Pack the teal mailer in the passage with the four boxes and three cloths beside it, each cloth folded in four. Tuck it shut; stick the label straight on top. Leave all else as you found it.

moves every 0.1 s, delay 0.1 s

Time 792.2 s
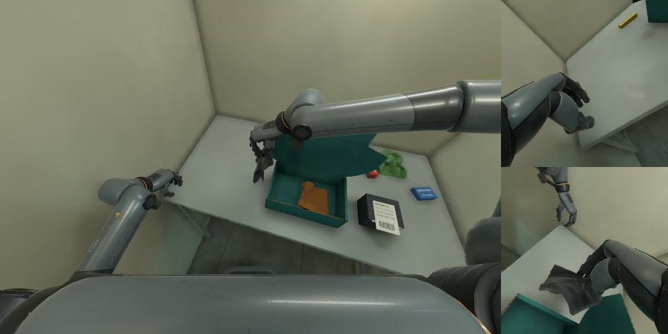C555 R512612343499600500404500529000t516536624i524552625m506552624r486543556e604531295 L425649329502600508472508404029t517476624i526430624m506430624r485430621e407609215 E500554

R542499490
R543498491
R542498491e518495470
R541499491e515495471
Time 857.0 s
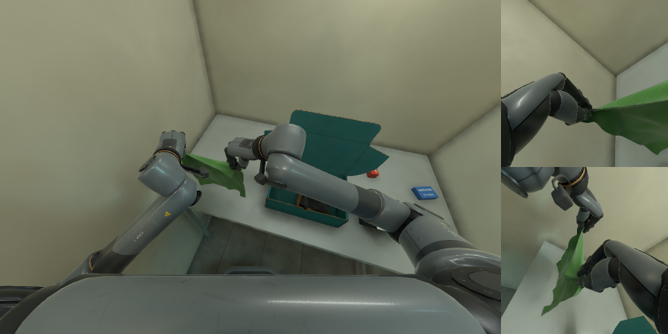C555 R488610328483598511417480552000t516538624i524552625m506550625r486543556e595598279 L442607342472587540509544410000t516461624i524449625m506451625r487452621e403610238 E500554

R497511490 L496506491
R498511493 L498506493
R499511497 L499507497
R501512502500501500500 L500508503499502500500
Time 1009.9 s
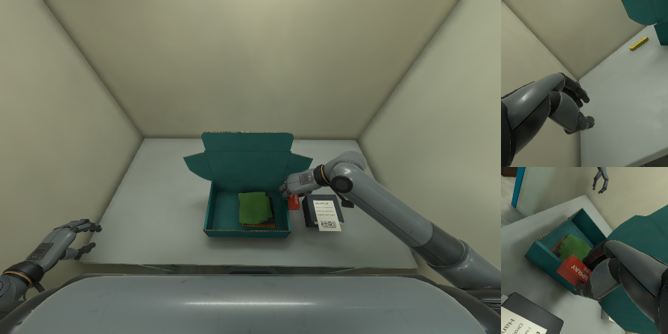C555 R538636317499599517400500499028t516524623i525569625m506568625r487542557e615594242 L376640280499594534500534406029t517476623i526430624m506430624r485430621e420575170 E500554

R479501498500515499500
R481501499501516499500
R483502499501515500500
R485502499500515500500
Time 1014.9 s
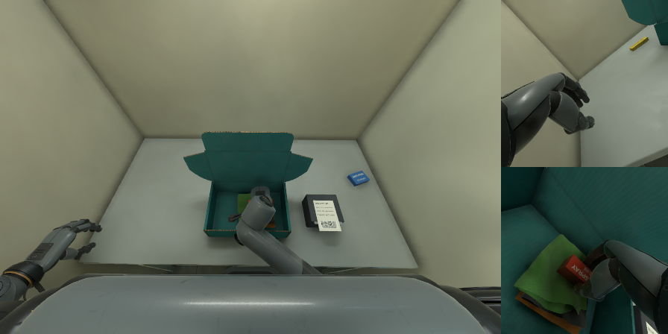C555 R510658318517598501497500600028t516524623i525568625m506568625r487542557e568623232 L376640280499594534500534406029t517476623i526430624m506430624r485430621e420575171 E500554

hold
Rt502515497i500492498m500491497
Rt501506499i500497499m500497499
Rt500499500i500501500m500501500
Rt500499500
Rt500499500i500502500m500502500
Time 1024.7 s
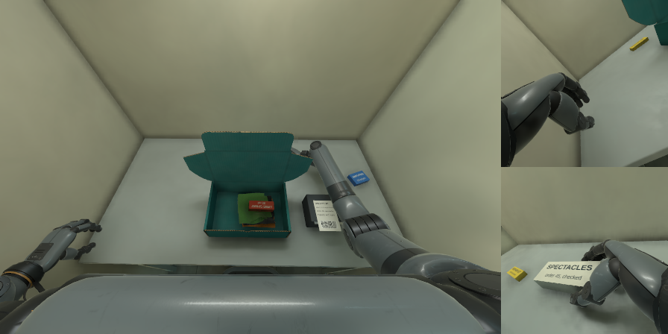C555 R530662380419557488485500599065t517506624i527588625m506587625r487540567e574610277 L376640280499594534500534406029t517476623i526430624m506430624r485430621e420575171 E500554

Rt500509500i499490500m500502500
Rt500504500i500500499m500497499
Rt501518498i500495499m500491497r500500498
Rt503531494i499488498m500483495r500500497
Rt503535492i499484498m500482495
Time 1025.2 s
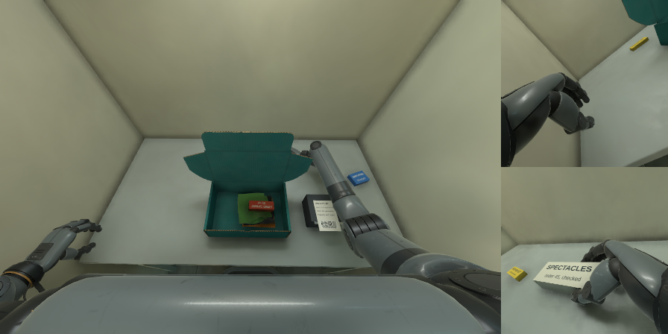C555 R530662380419557488485500599056t516510624i527583625m506582625r487540566e574610277 L376640280499594534500534406029t517476623i526430624m506430624r485430621e420575171 E500554

Rt503536491i499481497m500479495r500500497
Rr500500497
Rr500500497
Rr500500497
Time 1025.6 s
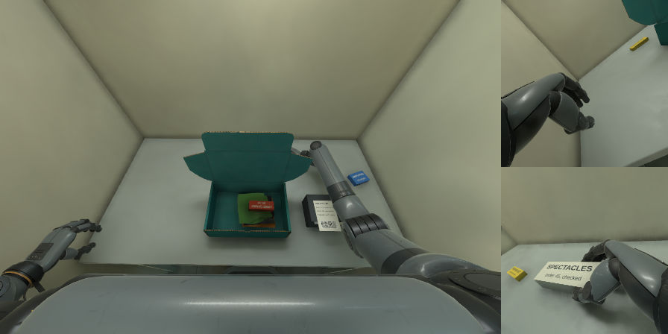C555 R530662380419557488485500599052t516512624i527582624m506581625r487540562e574610277 L376640280499594534500534406029t517476623i526430624m506430624r485430621e420575170 E500554

hold
Rr500501497
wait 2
R501496500r500501499
R503494500
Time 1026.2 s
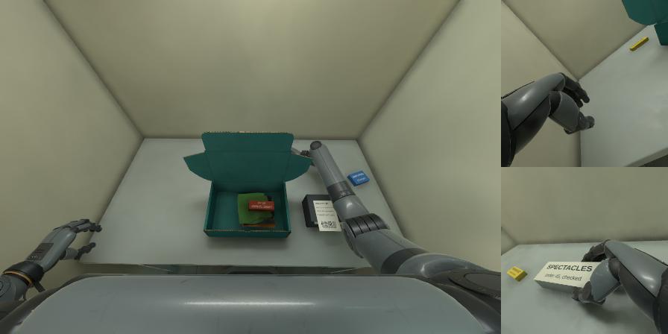C555 R530662380419557488485500599052t516512624i527582624m506581625r487541558e574610277 L376640280499594534500534406029t517476623i526430624m506430624r485430621e420575170 E500554

R507493499
R511494499r500501499
R518495498500501500500
R525497497500502500500
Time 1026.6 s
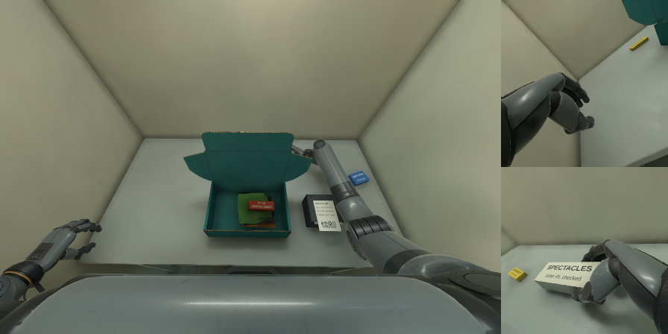C555 R533660380419557488485500599052t516512624i527582624m506581625r486542557e576610276 L376640280499594534500534406029t517476623i526430624m506430624r485430621e420575170 E500554

R532499495500502500500
R535499495500502501500
R536499495500502501500
R536499495
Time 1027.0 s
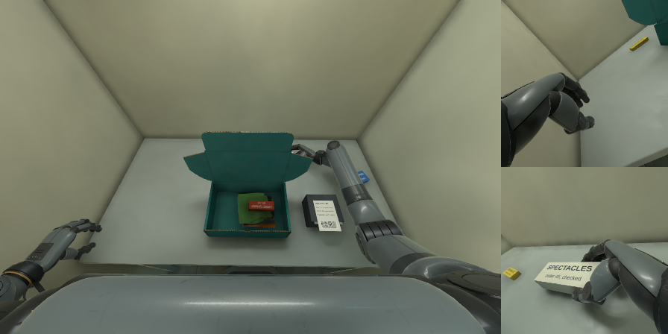C555 R547659379418557491488500599052t516512624i527582624m506581625r486543556e581610274 L376640280499594534500534406029t517476623i526430624m506430624r485430621e420575171 E500554

R536500495500502500500
R535499496500502500500
R537500495500502500500
R536499495500502500500
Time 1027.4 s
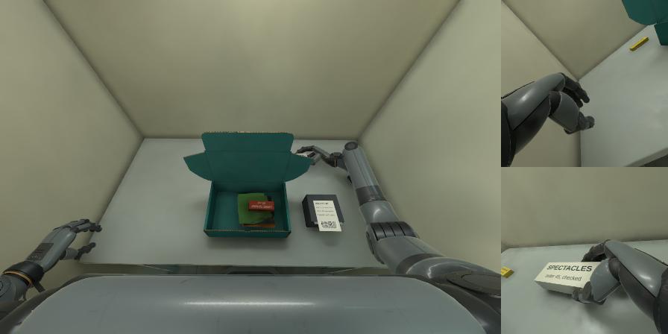C555 R563659377418557493491500600052t516512624i527581624m506581625r486543556e586608273 L376640280499594534500534406029t517476623i526430624m506430624r485430621e420575170 E500554

R536500494
R535499495500502500500
R532500496
R528501497500502500500
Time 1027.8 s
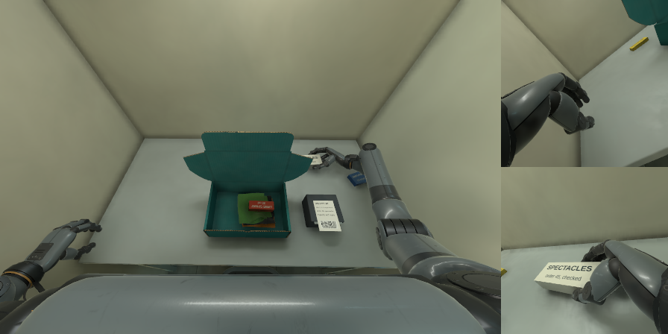C555 R578659375418557495494500600052t516512624i527581624m506581625r486543556e591605274 L376640280499594534500534406029t517476623i526430624m506430624r485430621e420575170 E500554

R520502498
R513504498
R507505499
R504506499
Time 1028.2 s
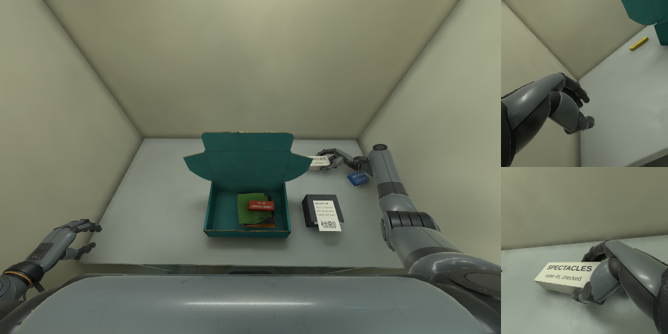C555 R586661374418557496495500600052t516512624i527581624m506581625r486543556e593601277 L376640280499594534500534406029t517476623i526430624m506430624r485430621e420575170 E500554

hold
R500501500
R500500500
hold
Rt505535491
Rt504527495i499486499m500484497
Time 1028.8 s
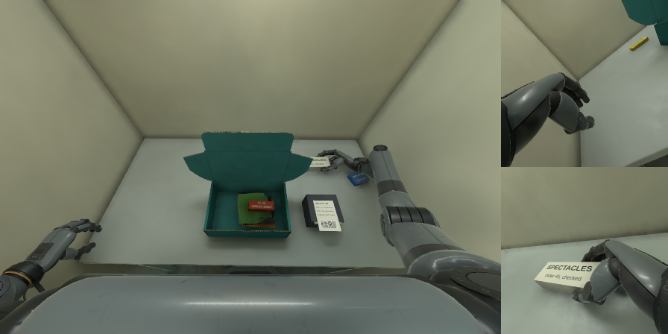C555 R587662374418558496495500600052t516512624i527581624m506581625r486543556e593600279 L376640280499594534500534406029t517476623i526430624m506430624r485430621e420575170 E500554

Rt501509500i500495500m500495500
Rt499500500i500501500m500501500
Rt499499500i500501500m500501500
Rt500499500i500502500m500502500
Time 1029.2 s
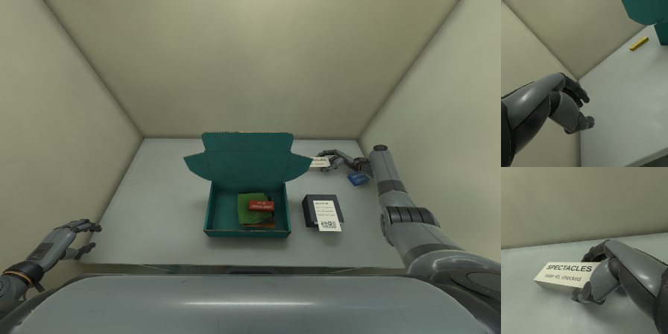C555 R587662374418558496495500600055t516510624i527582625m506582625r486543556e593600279 L376640280499594534500534406029t517476623i526430624m506430624r485430621e420575170 E500554

Rt500499500i500502500m500502500
Rt500495500i501505500m500505500r500499502
Rt501489500i501510500m500510500r500499505
Rt501492500i501508500m500508500r500499505
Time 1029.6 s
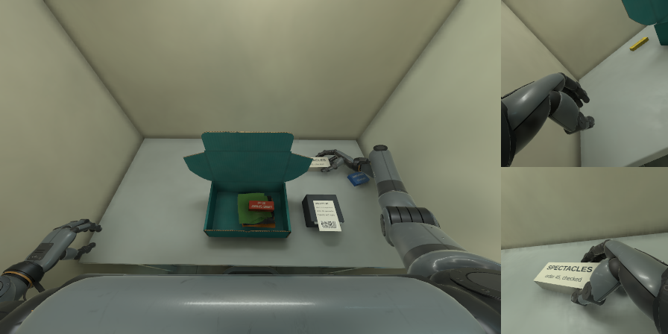C555 R587662374418557496495500600061t516508624i527585625m506585625r486542557e593600279 L376640280499594534500534406029t517476623i526430624m506430624r485430621e420575170 E500554

Rt501496500i500503500m500504500r500499505
Rt500501500r500499505
Rr500499505
R500500500500500499500
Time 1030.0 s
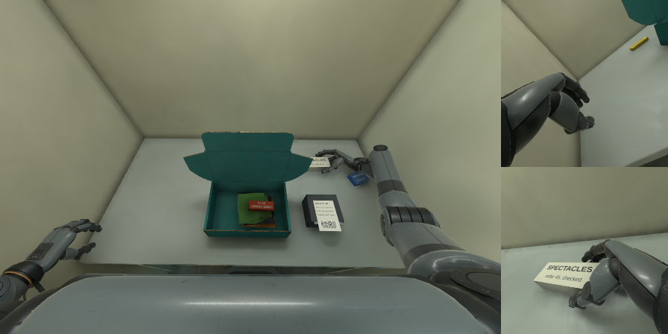C555 R587662374418557496495500600076t517500624i528592625m506593625r487541563e593600279 L376640280499594534500534406029t517476623i526430624m506430624r485430621e420575170 E500554

R498499500500500494500
R496497500500500489500
R495495499500500487500e508510475
R494495499501500486500
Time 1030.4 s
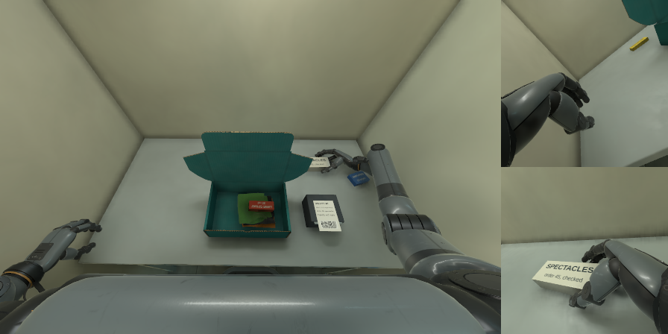C555 R586662374424564496495500600074t517501624i528592625m506593625r487540567e593603274 L376640280499594534500534406029t517476623i526430624m506430624r485430621e420575170 E500554

R494496499501500486500
R494496500501500486500
R494496501500500486500
R494496500500500486500
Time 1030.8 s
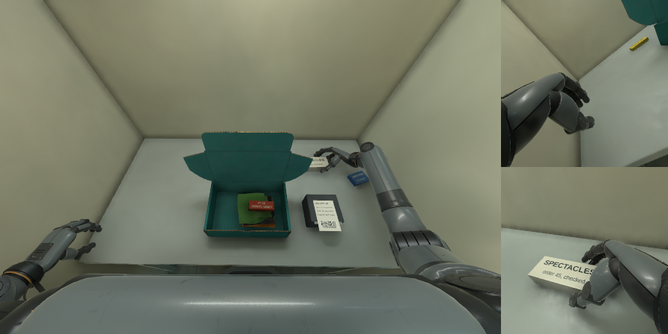C555 R584660374439579497495500600074t517501624i528592625m506593625r487540567e597605266 L376640280499594534500534406029t517476623i526430624m506430624r485430621e420575171 E500554

R494496500501500486500
R494496500501500487500
hold
R499499500500499498500
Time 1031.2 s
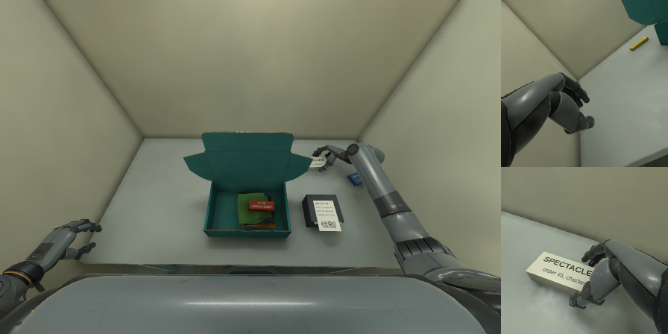C555 R582659374456590498496500600074t517501624i528592625m506593625r487540567e598606262 L376640280499594534500534406029t517476623i526430624m506430624r485430621e420575171 E500554

hold
R500500500500500500500
hold
hold
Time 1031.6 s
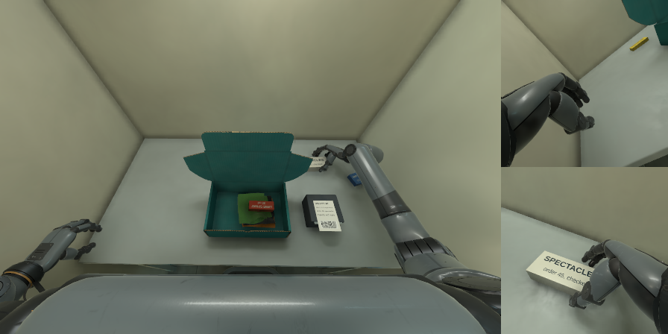C555 R582659374458591498495500600074t517501624i528592625m506593625r487540567e598606262 L376640280499594534500534406029t517476623i526430624m506430624r485430621e420575170 E500554

hold
Re513490500
R500499501e524480501
Re526475503
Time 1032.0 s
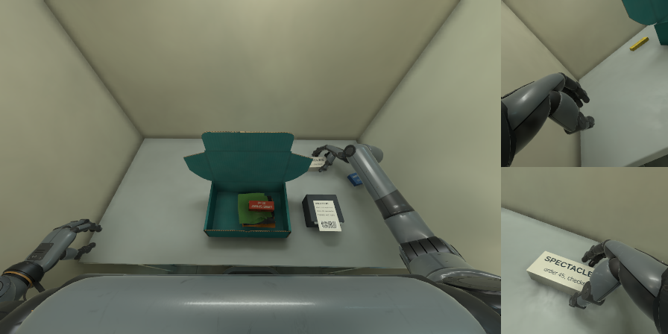C555 R582659374458591498495500600074t517501624i528592625m506593625r487540567e600605262 L377640280499594534500534406029t517476623i526430624m506430624r485430621e420575170 E500554

R501499500501500500500e524473505
Re521472506
R500499500e518472508
R500499501e515472510
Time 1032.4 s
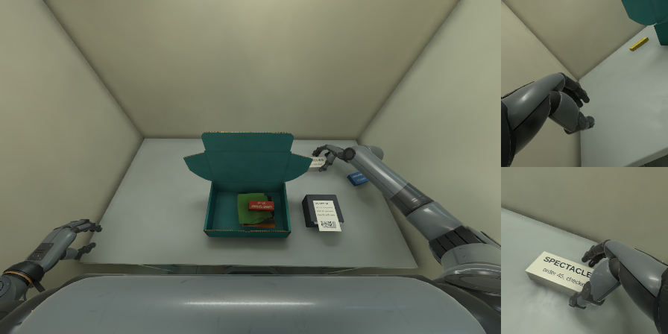C555 R582659374458591498495500600074t517501624i528592625m506593625r487540567e610593264 L376640280499594534500534406029t517476623i526430624m506430624r485430621e420575171 E500554

Re513473511
Re511473512
Re508474513
R500499500e505474513
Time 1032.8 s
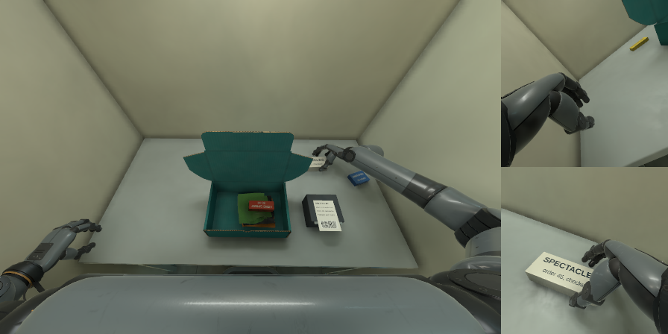C555 R582659374458591498495500600074t517501624i528592625m506593625r487540567e616581268 L376640280499594534500534406029t517476623i526430624m506430624r485430621e420575170 E500554

Re503477513
hold
R500500500
hold
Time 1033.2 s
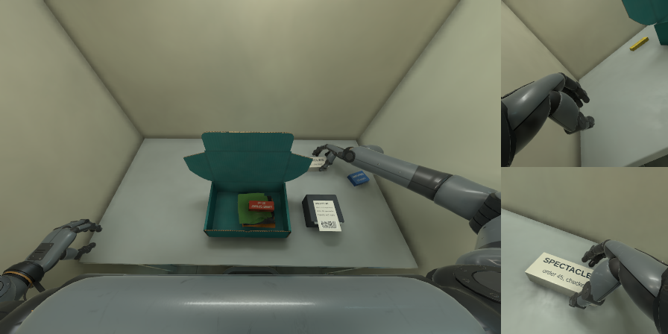C555 R582659374457590498495500600074t517501624i528592625m506593625r487540567e618573273 L376640280499594534500534406029t517476623i526430624m506430624r485430621e420575170 E500554

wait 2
R496501500500500493500
R492501500500500486500t500505500i500498500m500498499r500500499
R488501499501499484500t500501500i500499500m500499500r500500501
R487502499501500485500t500504500i500498500m500498500r500500499
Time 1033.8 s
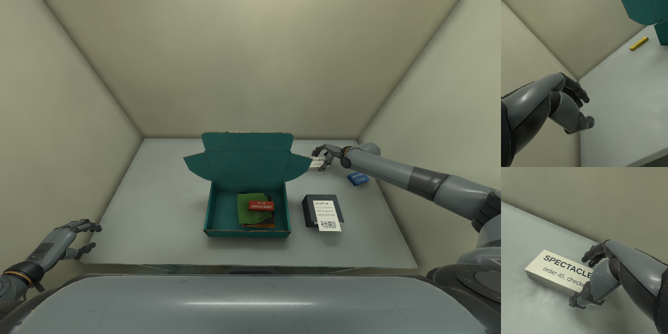C555 R581659374467594498495501600073t517502624i528592625m506592625r487540567e618572273 L376640280499594534500534406029t517476623i526430624m506430624r485430621e420575170 E500554

R489502500501500485500t500498500i500501500m500500501r500500501
R490503500501500484500t500499500i500501500m500500499
R489503500501500484500i500501500m500500499e493509504
R489502499501500485500
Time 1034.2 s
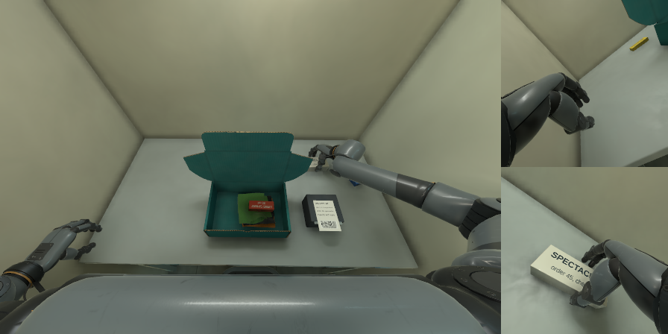C555 R577660374489599499495500600071t517503624i528591625m506591625r487540567e616578273 L376640280499594534500534406029t517476623i526430624m506430624r485430621e420575171 E500554

R494501500500500491500
R498501500500500497500
Rr500500499
hold
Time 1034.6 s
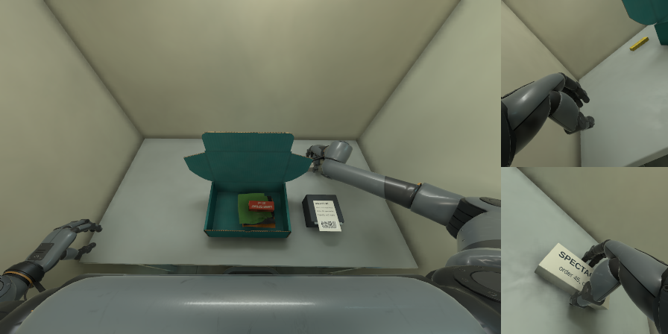C555 R575661373504600500496500600072t517503624i528591625m506591624r487540567e614580274 L377641280499594534500534406029t517476623i526430624m506430624r485430621e420575171 E500554

Rt500501500i500498500m500497501
Rt500507500i499492500m500491501
Rt500510500i499489500m500488501
Rt500510500i499489500m500488500
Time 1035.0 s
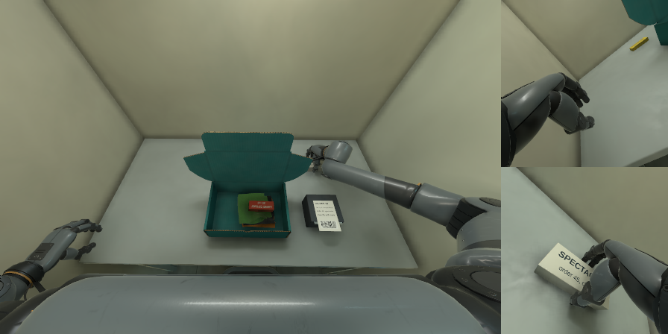C555 R575661373503600500496500600067t517504624i527589625m506588625r487540566e614580274 L376640280499594534500534406029t517476623i526430624m506430624r485430621e420575171 E500554

Rt500497500i499489500m500491500
Rt500503500i500499500m500497499
Rt501517499i500496499m500494498r500500498
Rt502531496i500494499m500492497r500500497
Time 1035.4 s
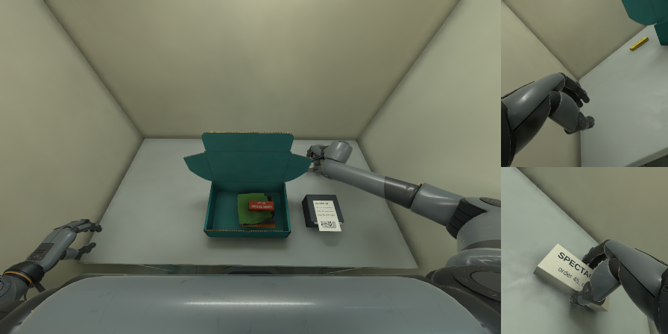C555 R575661373503600500496500600057t516505624i526578625m506578625r487540566e614580274 L376640280499594534500534406029t517476623i526430624m506430624r485430621e420575171 E500554

Rt502532495i499489498m500488496
Rt502531494i499485498m500484496r500500497
Ri499484498m500482496r500500497
hold
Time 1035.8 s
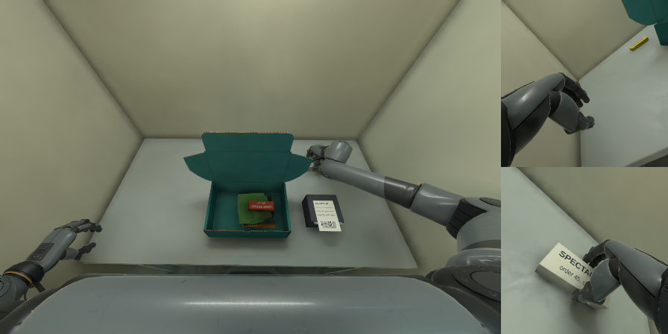C555 R575661373503600500496500600053t516511624i527581625m506581625r487540563e614580274 L376640280499594534500534406029t517476623i526430624m506430624r485430621e420575170 E500554

Rr500500497
hold
hold
R502493500500499500500r500501498
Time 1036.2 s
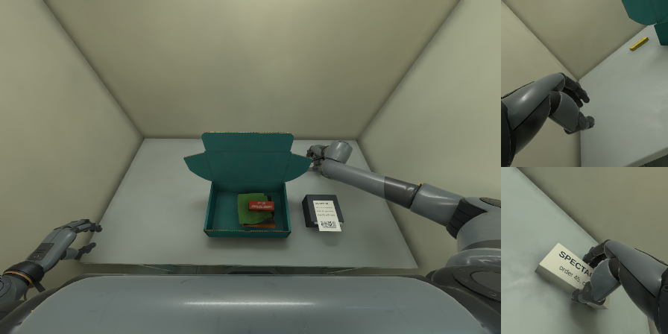C555 R575661373503600500496500600053t516510624i527580625m506580625r487540559e614580274 L376640280499594534500534406029t517476623i526430624m506430624r485430621e420575171 E500554

R504487499500498500500
R506483500500497500500
R506484499500497500500r500501499
R506485499500498500500
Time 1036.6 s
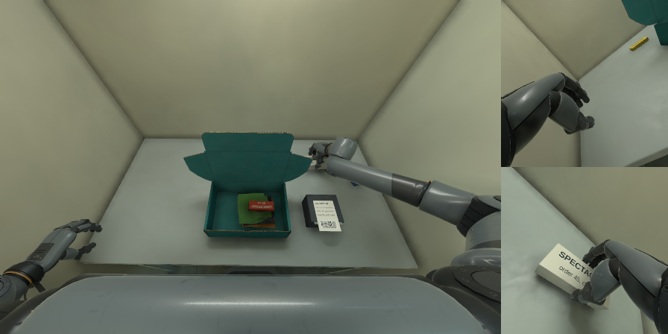C555 R576656373503600500492500600053t516510624i527580625m506580625r487541558e616577274 L376640280499594534500534406029t517476623i526430624m506430624r485430621e420575171 E500554

R507486498500497500500
R507486497500492500500
R508487496500487500500
R509487495500485500500
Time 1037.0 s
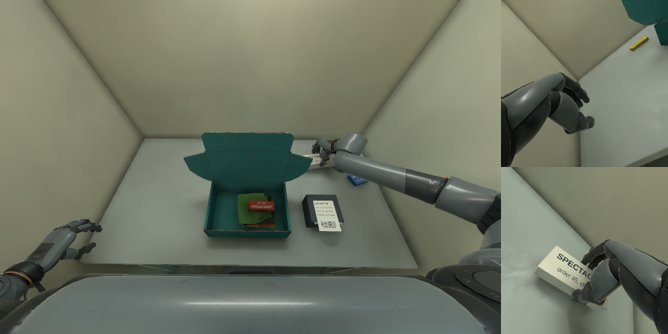C555 R579651372503600501483500599053t516510624i527580625m506580625r487542557e619571272 L376640280499594534500534406029t517476623i526430624m506430624r485430621e420575170 E500554

R510488495499484500500
R509489494499484500500
R509489494500484500500
R509489494500484500500
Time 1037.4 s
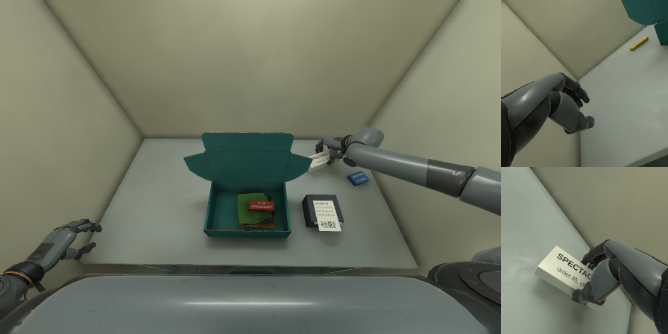C555 R583646370503600501460500592053t516510624i527580625m506580625r487542557e622562271 L376640280499594534500534406029t517476623i526430624m506430624r485430621e420575170 E500554

R509489494500485500500
R508490492500485500500
R508491491499484500500
R505492490499484500500t504531495m500484496r500501499
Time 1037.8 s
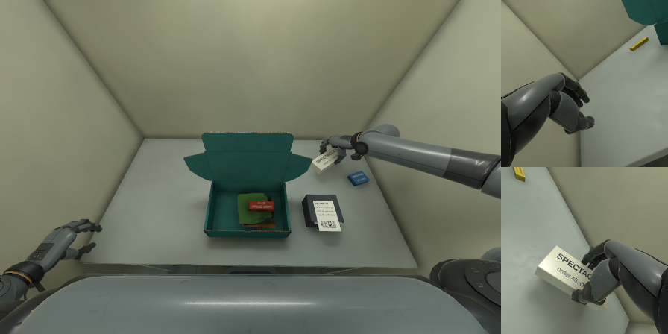C555 R587642367503600502441500580053t516510624i527580625m506580625r487542557e623554271 L376640280499594534500534406029t517476623i526430624m506430624r485430621e420575171 E500554

R502493489500485500500
R501495487500485500500
R500496487499485500500
R499496486499485500500
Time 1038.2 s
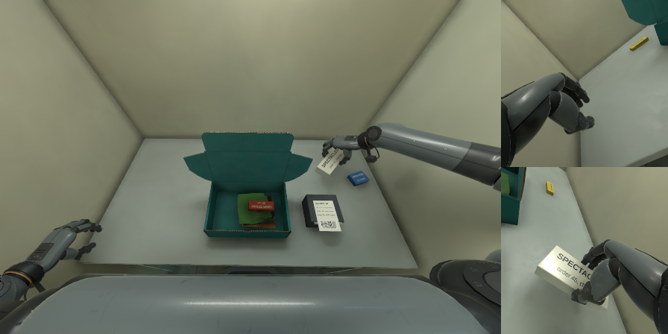C555 R588639362502600503424500565053t517510624i527580625m506580625r486543556e624552269 L376640280499594534500534406029t517476623i526430624m506430624r485430621e420575171 E500554

R499496486499485500500e501497498
R499496486500485500500e501496498
R499496486500485500500
R499497486499485500500
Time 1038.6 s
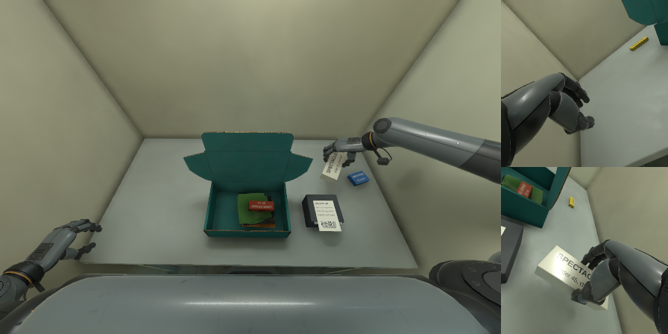C555 R588637356502600504411500546053t517510624i527580625m506580625r486543556e624551267 L376640280499594534500534406029t517476623i526430624m506430624r485430621e420575170 E500554

R499496486499485500500
R499497485499485500500
R498497485500486500500
R497497482500486500500
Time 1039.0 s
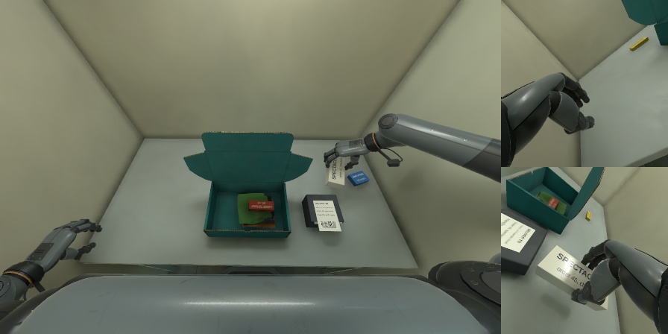C555 R587636349501600504403500525053t517510624i527580625m506580625r486543556e625551266 L376640280499594534500534406029t517476623i526430624m506430624r485430621e420575170 E500554

R495496479499486500500
R493496476499489500500
R492498475500494500500
R495499483500498500500
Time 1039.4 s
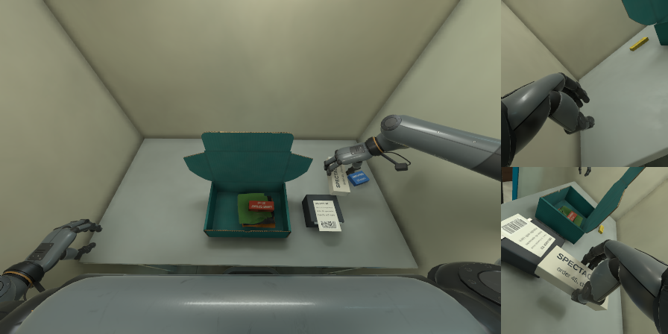C555 R585635340501600504400500507053t517510624i527580625m506580625r486543556e626549263 L376640280499594534500534406029t517476623i526430624m506430624r485430621e420575170 E500554

R498499493
hold
hold
hold
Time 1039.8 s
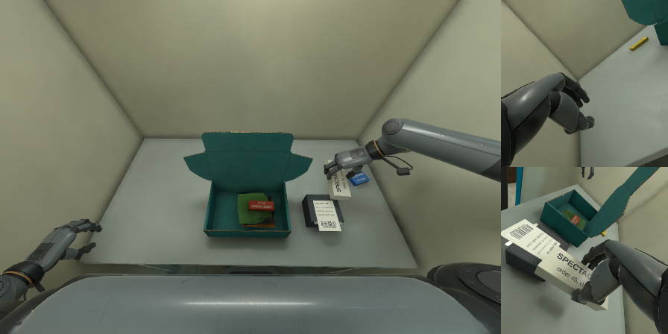C555 R584635337500600504400500506053t517510624i527580625m506580625r486543556e627547261 L376640280499594534500534406029t517476623i526430624m506430624r485430621e420575171 E500554

hold
R495498485500498500500
R489498471500496500500
R486497465500496500500
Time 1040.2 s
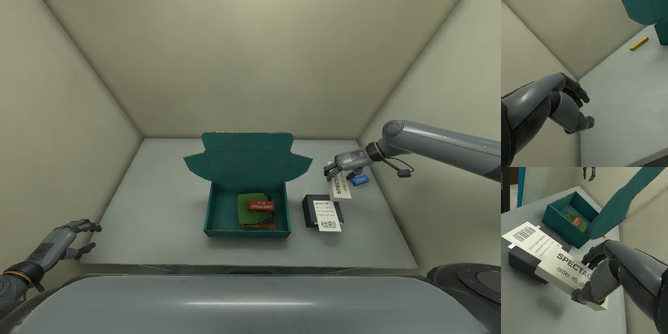C555 R583634333500600503400500504053t517510624i527580625m506580625r486543556e627546259 L376640280499594534500534406029t517476623i526430624m506430624r485430621e420575170 E500554

R484497466500496500500
R482498469500496500500
R479499475500496500500
R474499481
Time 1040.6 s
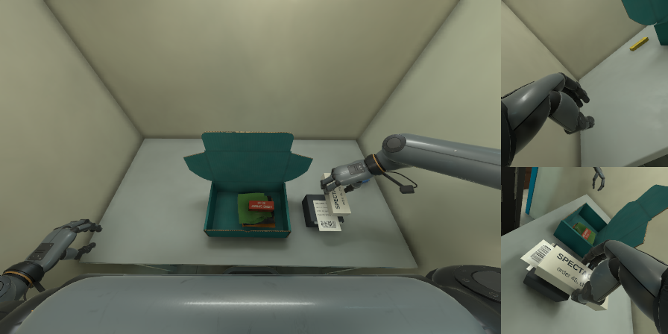C555 R576634319500600504400501499053t517510624i527580625m506580625r486543556e628539253 L376640280499594534500534406029t517476623i526430624m506430624r485430621e420575171 E500554

R469499487499499501500
R465500493
R462500497
R461500499e499512514
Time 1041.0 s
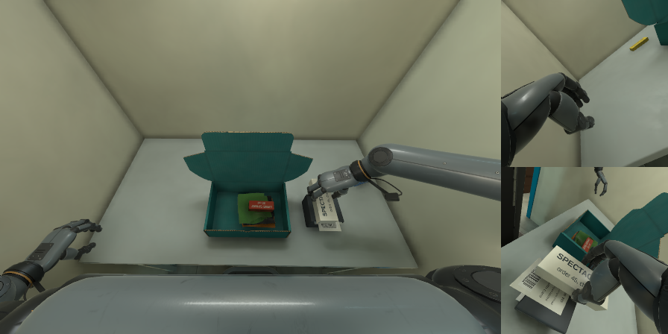C555 R562634314500600503400500497053t517510624i527580625m506580625r486543556e628539253 L376640280499594534500534406029t517476623i526430624m506430624r485430621e420575171 E500554

R459500499t502531494
R459500500
R459501500
R460501500
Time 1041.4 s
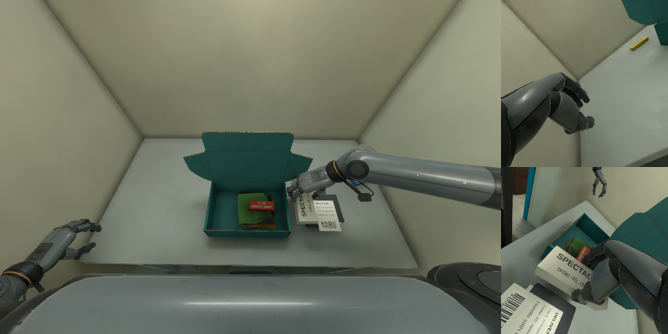C555 R545634314500600503400500497053t516510624i527580625m506580625r486543556e627546260 L376640280499594534500534406029t517476623i526430624m506430624r485430621e420575170 E500554

R459500499
R460500500
R461500500
R461500501
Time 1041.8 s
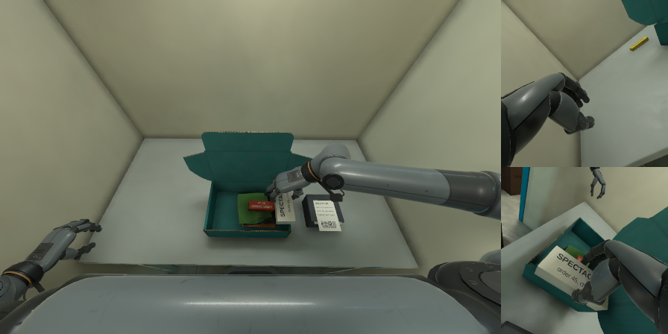C555 R527634314500600503400500497053t516510624i527580625m506580625r486543556e623557269 L376640280499594534500534406029t517476623i526430624m506430624r485430621e420575170 E500554

R461500501500501500500
R462500500500502500500e481521523
R463500500
R463500500501501501500
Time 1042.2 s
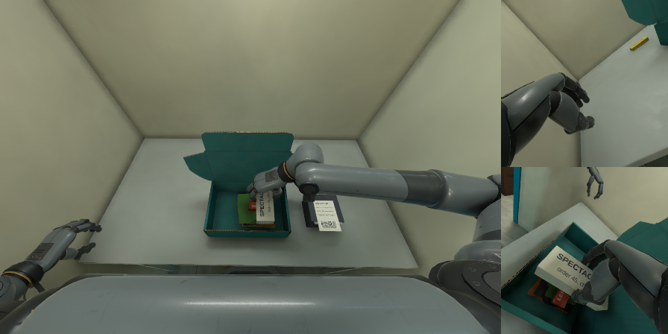C555 R511634314501600503400501499053t516510624i527580625m506580625r486543556e616567279 L376640280499594534500534406029t517476623i526430624m506430624r485430621e420575170 E500554

R463500500500501501500
R463500501500502500500
R464500501
R467502500501501501500
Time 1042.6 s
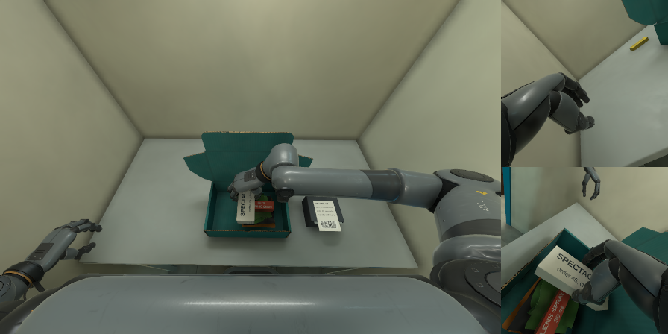C555 R495635314500600503400500501053t516510624i527580625m506580625r486543556e605576288 L376640280499594534500534406029t517476623i526430624m506430624r485430621e420575170 E500554

R472504501500501501500
R477505501500502500500
R481507501
R486509501
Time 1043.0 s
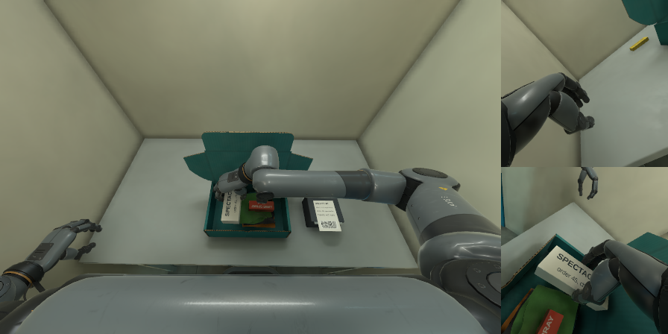C555 R483637315501600503400501503053t516510624i527580625m506580625r486543556e595583293 L377640280499594534500534406029t517476623i526430624m506430624r485430621e420575170 E500554

R490509501500501501500
R495506501
hold
hold
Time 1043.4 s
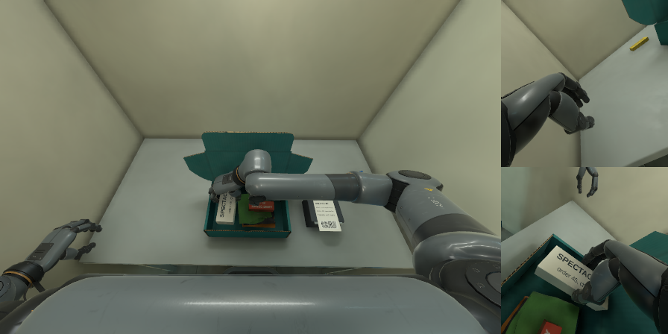C555 R479640315500600503400500504053t516510624i527580625m506580625r486543556e590586294 L377640280499594534500534406029t517476623i526430624m506430624r485430621e420575170 E500554

hold
hold
R500507500
R499515500
R499518500
